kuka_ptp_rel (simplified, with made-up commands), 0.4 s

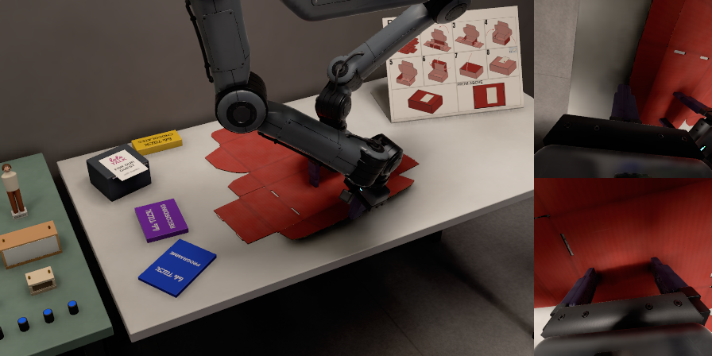R joints 30 24 -97 76 -37 -42 111, 243 -109 15, 0 0 -100, -24 97 0, 94. L joints -1 -3 -109 62 48 -69 -11, 46 -79 46, 30 8 -95, 92 24 31, 0. Torso joints 688. Base. Camera -1036 553 1045, 76 -29 -59, -36 -93 -1

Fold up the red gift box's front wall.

R: GRIP(94.0)
L: PTP_REL {A1 -1.34, A2 -1.44, A3 3.98, A4 -6.38, A5 -5.28, A6 5.22, A7 2.56}
